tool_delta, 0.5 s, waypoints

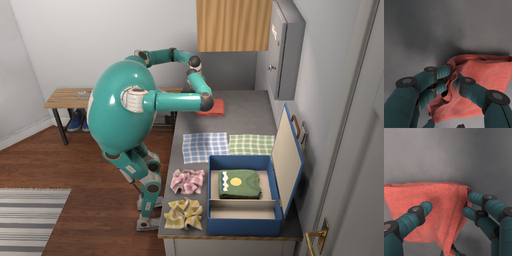R 0 1122 1741, 16 98 11, -99 16 7, 46, tips 0 -31 147, 12 36 147, -12 28 148. L 8 1120 1862, 13 99 -7, 99 -14 -7, 0, tips 0 13 145, 12 -5 146, -12 -5 146. Base. Camera 1187, -3 59 80, 100 4 0

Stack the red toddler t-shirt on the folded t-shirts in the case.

R499506502503502499514t500491499i500502500m500510499 L500500500500500500499t500480490i500516492m500515493 B500500500
